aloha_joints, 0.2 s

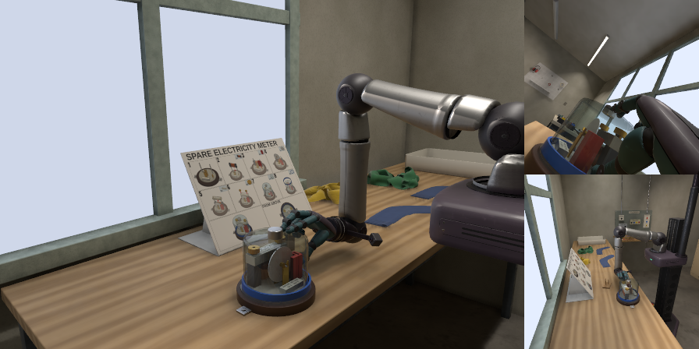R joints 2 78 -1 100 -89 -105 1, 408 215 91, 5 92 -40, 2 40 92, 86, tips 15 1 125, 24 102 125, 7 102 125, -10 40 66, -22 39 59. Torso joints 733. Base. Camera -126 844 439, 69 -69 -21, -71 -71 -2
[0.035, 1.366, -0.023, 1.754, -1.554, -1.830, 0.023, 0.90, 0.015, 0.001, 0.125, 0.024, 0.102, 0.125, 0.007, 0.102, 0.125, -0.010, 0.040, 0.066, -0.022, 0.039, 0.059, 0.733, 0.000, 0.000, 0.000]

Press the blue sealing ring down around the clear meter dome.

[0.108, 1.263, -0.013, 1.832, -1.623, -1.754, 0.046, 1.00, 0.016, -0.024, 0.118, 0.024, 0.102, 0.126, 0.007, 0.102, 0.126, -0.010, 0.040, 0.065, -0.021, 0.039, 0.059, 0.734, 0.000, 0.000, 0.001]
